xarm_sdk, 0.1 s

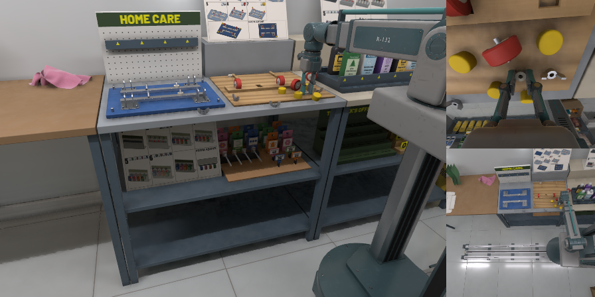R 104 -537 823, 0 0 -100, -100 0 0, 20. Base. Camera 744 518 1202, -23 -84 -49, -97 25 1
arm.set_servo_cartesian([103.7, -537.2, 823.5, -179.8, -0.1, -89.8])
arm.set_gripper_position(173)
base.move(0.0, 0.0, 0.0)

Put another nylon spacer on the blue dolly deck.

arm.set_servo_cartesian([107.3, -537.8, 853.5, -179.8, -0.1, -89.3])
arm.set_gripper_position(0)
